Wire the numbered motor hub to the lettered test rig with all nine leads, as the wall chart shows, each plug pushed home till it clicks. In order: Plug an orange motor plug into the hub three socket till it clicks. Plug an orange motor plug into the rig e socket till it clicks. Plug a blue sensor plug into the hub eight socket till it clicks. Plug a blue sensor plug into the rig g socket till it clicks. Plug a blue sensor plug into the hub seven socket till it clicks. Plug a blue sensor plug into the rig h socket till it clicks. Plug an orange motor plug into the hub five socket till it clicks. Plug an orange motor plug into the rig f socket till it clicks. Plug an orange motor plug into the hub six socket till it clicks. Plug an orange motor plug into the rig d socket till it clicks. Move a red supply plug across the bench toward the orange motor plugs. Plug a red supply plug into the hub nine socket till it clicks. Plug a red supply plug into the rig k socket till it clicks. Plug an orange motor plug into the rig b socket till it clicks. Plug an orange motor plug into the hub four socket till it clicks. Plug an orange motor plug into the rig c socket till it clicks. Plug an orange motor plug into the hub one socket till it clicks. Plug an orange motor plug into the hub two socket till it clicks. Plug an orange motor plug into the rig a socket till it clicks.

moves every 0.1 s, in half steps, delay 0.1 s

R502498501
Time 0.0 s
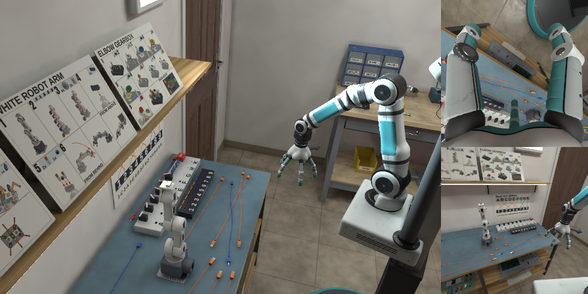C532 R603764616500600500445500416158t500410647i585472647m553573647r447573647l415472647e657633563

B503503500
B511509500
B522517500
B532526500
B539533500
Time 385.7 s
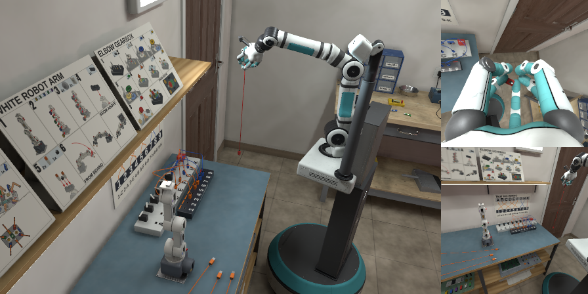C532 R539672718459572556590521538020t500481644i515495643m509513643r492517645l482491644e662655671

B489541500
B488545500
B488545499
B489542499
B491536500
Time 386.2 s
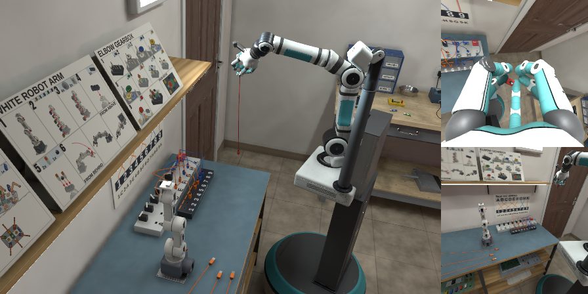C532 R532672696459572556590521538020t500481644i515495643m509513643r492517645l482491644e654655648

B493527500
B496516500
hold
hold
hold
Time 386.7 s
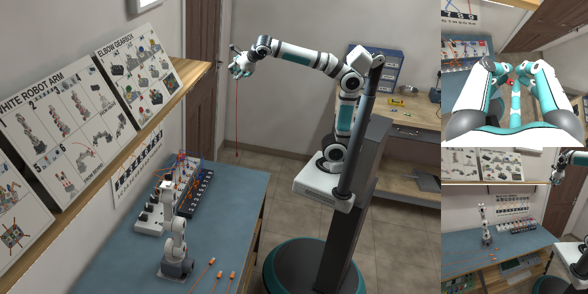C532 R529672690459572556590521538020t500481644i515495643m509513643r492517645l482491644e652655641

hold
hold
hold
hold
R504498501
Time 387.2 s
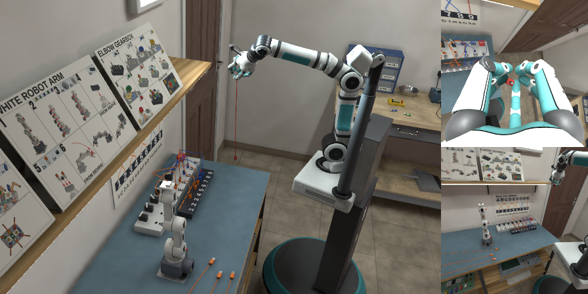C532 R529672689459572556590521538020t500481644i515495643m509513643r492517645l482491644e652655641

hold
hold
R500506506
R498518516496500499500
R496530520495500496500
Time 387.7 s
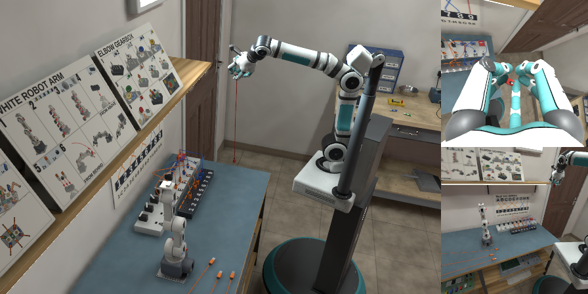C532 R528674690460573555590521538020t500481644i515495643m509513643r492517645l482491644e651655641

R496536516493500495500
R497538507491498495500
R499540502490498494500
R502542490488498493500
R502546479488496493500
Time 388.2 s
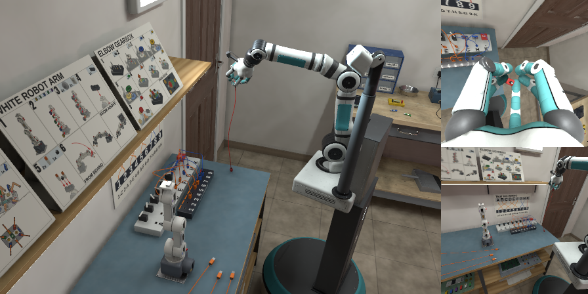C532 R527686691463580548591519537020t500481644i515495643m509513643r492517645l482491644e648655642

R502550467487494490500
R504554457485494490500
R502556445485494490500
R500558438485492490500
R497558435487492490500
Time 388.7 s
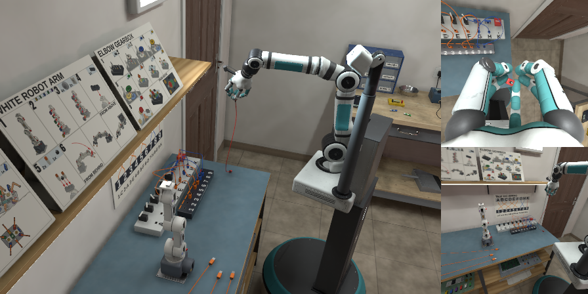C532 R527701678469588536590515540020t500481644i515495643m509513643r492517645l482491644e647655642

R496558432488492493500
R497558430488492493500
R497558430488492493500
R494558431489490496500
R494558431491490496500
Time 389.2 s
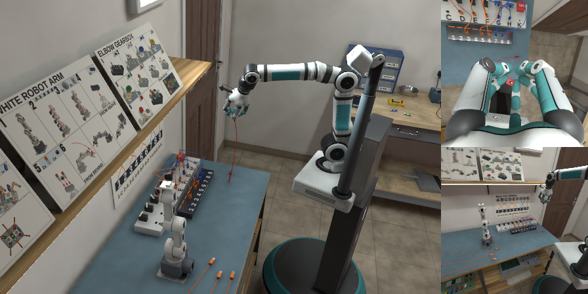C532 R525720656472593523587514547020t500481644i515495643m509513643r492517645l482491644e645655641

R494558431493490497500
R492562432493490497500
R491562434493490497500
R491562434494490498500
R494564433494490498500
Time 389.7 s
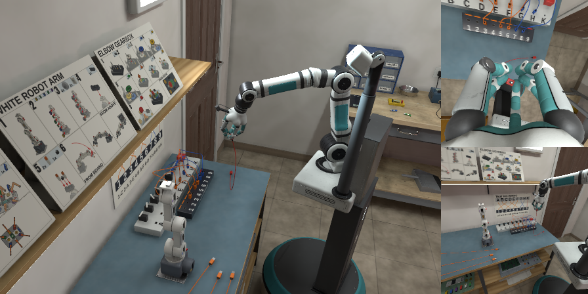C532 R522735639474595516584514553020t500481644i515495643m509513643r492517645l482491644e639656639

R494564433494490498500
R493564435494490498500
R490564436494488498500
R490566436494488498500
R493568435494488498500
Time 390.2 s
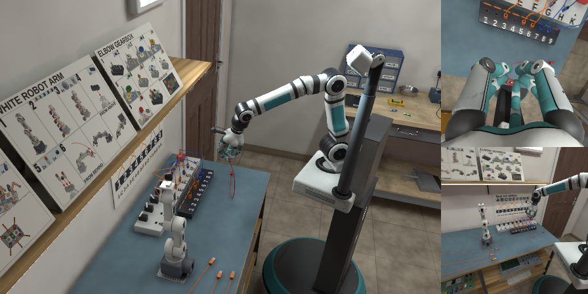C532 R519756619475596509578514561020t500481644i515495643m509513643r492517645l482491644e629658636

R495568436494488498500
R495568436496488500500
R494570438496488500500
R496572438496488499500
R498570439496488499500
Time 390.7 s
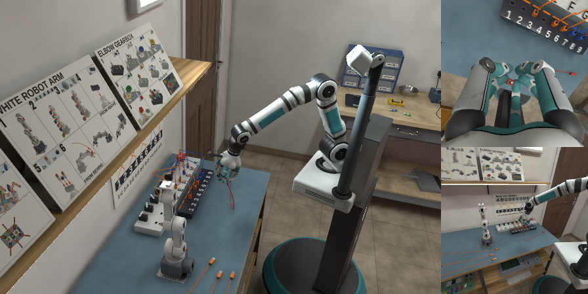C532 R517776601476597503570515569020t500481644i515495643m509513643r492517645l482491644e617663629

R499568442496488499500
R501566447496488500500
R504564450496488500500
R509560454496488499500
R510558457498488499500
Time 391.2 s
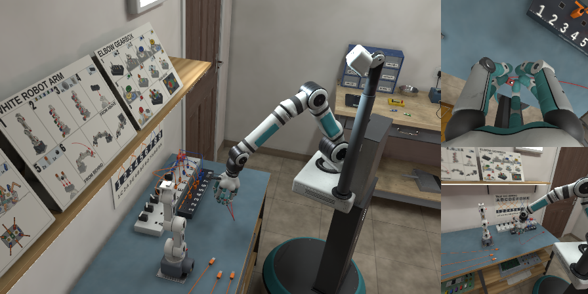C532 R518792588477597498563516576020t500481644i515495643m509513643r492517645l482491644e607670621

R513556462498490499500
R515552467498490499500
R517548472500490500500
R520544476500492500500
R521540478500492500500
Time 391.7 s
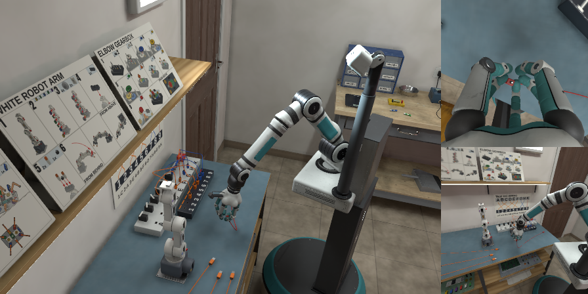C532 R522808578479598496556515582020t500481644i515495643m509513643r492517645l482491644e601676615

R522538483500492500500
R521534485500494500500
R522530487500494500500
R521526491
R520524493500496500500
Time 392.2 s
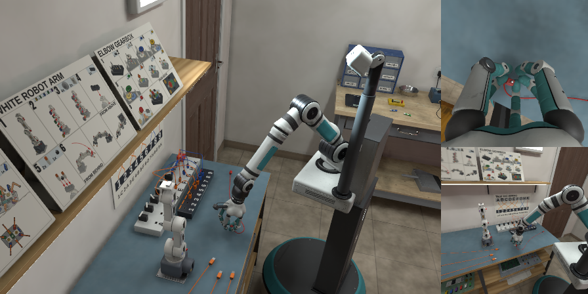C532 R526816574479598496552515584020t500481644i515495643m509513643r492517645l482491644e599679611

R519522495500496500500
R517516496500496500500t500501500i499500500m500499500r500495499l503504499
R511510500t500499500i501500501m501501501r499496499l502504499
R504504501t500495501i507498502m504506502r495502500l496502500
R497500501t500489502i513496503m508511503r491507502l490500501
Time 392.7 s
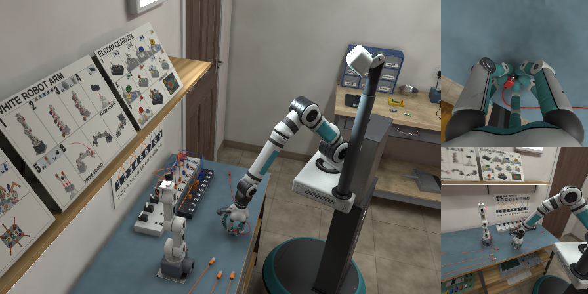C532 R530821573479598495549514586021t500480645i516495644m510514644r492517645l481491645e598681609

R495498502t500489502i514495503m508511503r490508502l489499502
R497496503t500493501r491508502l491499501
R497496503i505498501r496504501l495499501
R497494501l498500500
R497494501
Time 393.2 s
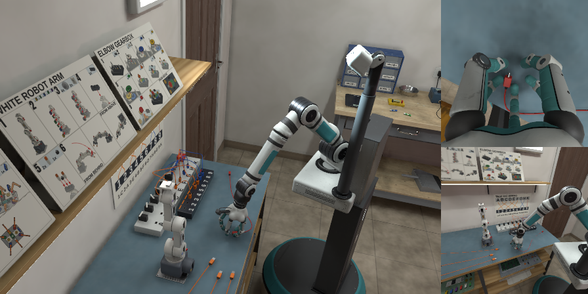C532 R528820573479598495549515586046t500469646i529490647m518525647r482526647l470490647e598681610

R499482502
R501466503l501500500
R502448501
R502436501
R502438501
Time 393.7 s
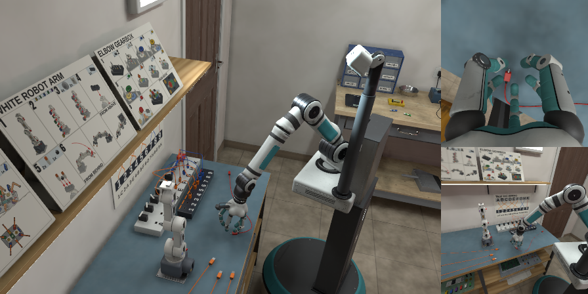C532 R528810574479598495549515586046t500469646i529490647m518525647r481526647l471491647e603676612

R502452501
R500470500
hold
hold
hold
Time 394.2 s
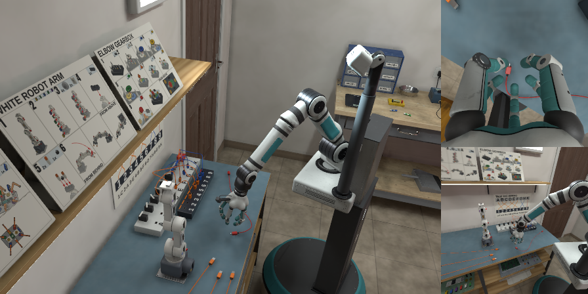C532 R528804574479598495549515586046t500469646i529490647m518525647r481526647l471491647e606673614

hold
hold
hold
hold
hold
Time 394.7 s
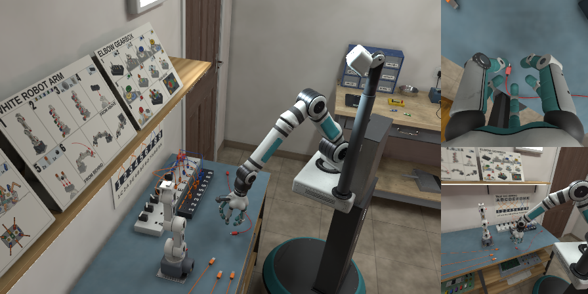C532 R528804574479598495549515586046t500469646i529490647m518525647r481526647l471491647e606673614

hold
hold
R502482505501496498500
R502468511503490497500
R501466520504482495500
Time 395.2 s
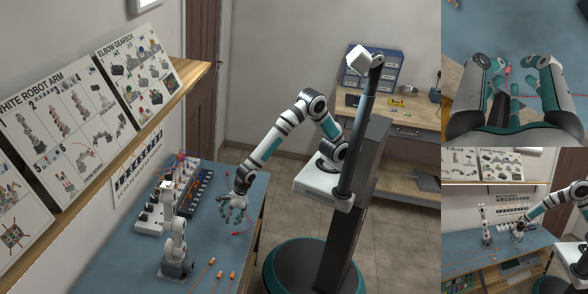C532 R528800575481598496547513588046t500469646i529490647m518525647r481526647l471491647e607672616

R503472527507474492500
R502478533508468490500
R503486536506466490500
R504490534506464490500
R503490536506464490500
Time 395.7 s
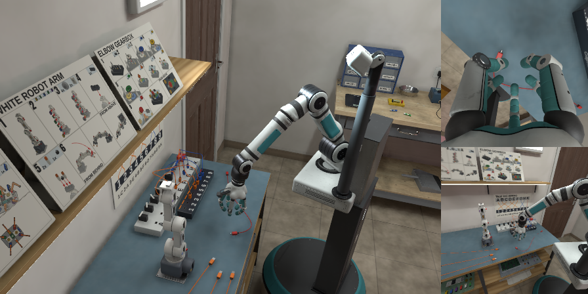C532 R528795583490599497519505598046t500469646i529490647m518525647r481526647l471491647e607670620

R503492536506464490500
R503494537506466490500
R503494537504466489500
R504494540504464489500
R506496541506464490500
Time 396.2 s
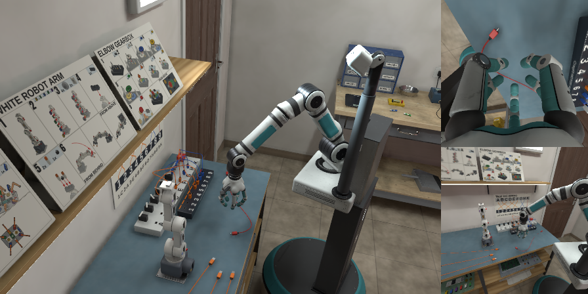C532 R529794593501600500486500599046t500469646i529490647m518525647r481526647l471491647e605671623

R503496542506466490500
R503498542506466490500
R504498545506466490500
R504498545506464490500
R504498545505464487500
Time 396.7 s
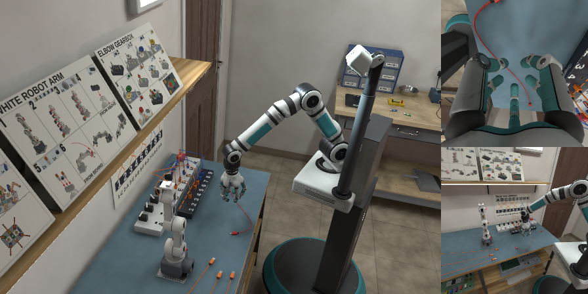C532 R530794605510599508454498589046t500469646i529490647m518525647r481526647l471491647e603672625

R504500545505466487500
R504500545504466489500
R504500545506466490500
R504500545507466488500
R504500545505464487500
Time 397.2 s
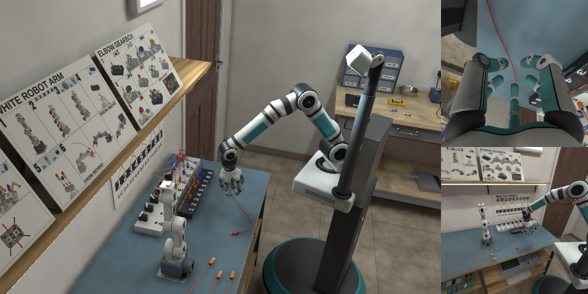C532 R531794618517597517427501569046t500469646i529490647m518525647r481526647l471491647e600673628

R504502545505464487500
R504502545505466487500
R502502544505466487500
R502500544503466486500
R504502545503466486500
